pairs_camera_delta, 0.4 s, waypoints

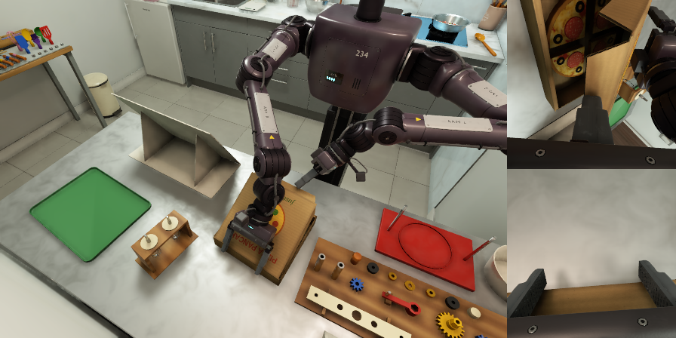R -33 245 725, -34 91 24, -83 -41 37, 103. L 137 43 775, -71 62 33, -41 1 -91, 0. Base. Camera 750, 0 -68 -73

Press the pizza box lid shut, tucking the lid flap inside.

R: position x=+0 y=+1 z=+2 rotation rx=+0.3 ry=+0.1 rz=-0.2 | L: position x=-8 y=-8 z=-27 rotation rx=+4.6 ry=+2.1 rz=-2.6 grip=+34 | base forward=+0 left=+0 turn_left=+0.0
